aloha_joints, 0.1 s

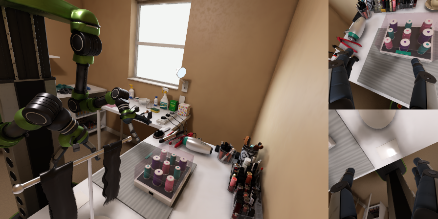R joints -9 -7 133 -148 99 -41, 397 -115 189, 0 0 -100, -46 -89 0, 126, tips 0 -75 145, 12 74 146, -12 74 147. L joints 1 -19 137 23 -78 77, 478 227 209, 69 31 -66, 14 -95 -30, 126, tips 0 74 145, 12 -73 146, -12 -73 147. Torso joints 616. Base. Camera 837 -420 593, -34 88 -32, 91 40 12
[0.022, -0.332, 2.387, 0.408, -1.353, 1.338, 1.00, 0.000, 0.074, 0.145, 0.012, -0.073, 0.146, -0.012, -0.073, 0.147, -0.150, -0.129, 2.330, -2.589, 1.722, -0.724, 1.00, 0.000, -0.075, 0.145, 0.012, 0.074, 0.146, -0.012, 0.074, 0.147, 0.616, 0.000, 0.000, 0.000]

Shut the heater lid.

[0.026, -0.352, 2.445, 0.405, -1.390, 1.352, 1.00, 0.000, 0.075, 0.146, 0.012, -0.074, 0.146, -0.012, -0.073, 0.147, -0.150, -0.129, 2.329, -2.589, 1.722, -0.724, 1.00, 0.000, -0.075, 0.145, 0.012, 0.074, 0.146, -0.012, 0.074, 0.147, 0.616, 0.000, 0.000, 0.000]
